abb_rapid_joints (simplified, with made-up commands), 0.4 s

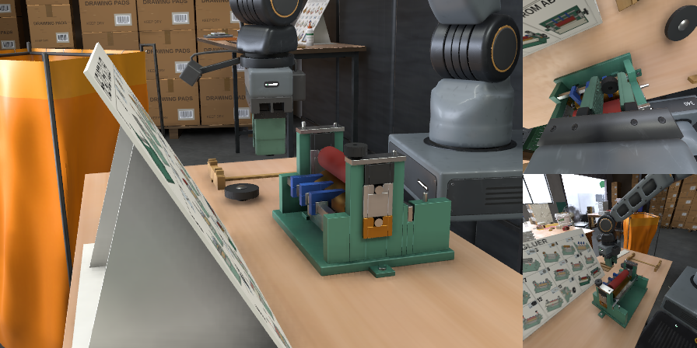R joints -35 26 102 -4 54 35, 435 247 127, 0 -7 -100, 3 -100 7, 26. Torso joints 462. Base. Camera 490 1069 297, -5 -97 -25, -100 6 -3
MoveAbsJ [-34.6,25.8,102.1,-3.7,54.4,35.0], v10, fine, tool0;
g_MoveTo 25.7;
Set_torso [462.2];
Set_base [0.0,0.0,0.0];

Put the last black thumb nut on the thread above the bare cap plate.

MoveAbsJ [-33.9,18.2,107.9,-2.8,54.3,-3.5], v100, fine, tool0;
g_MoveTo 13.9;
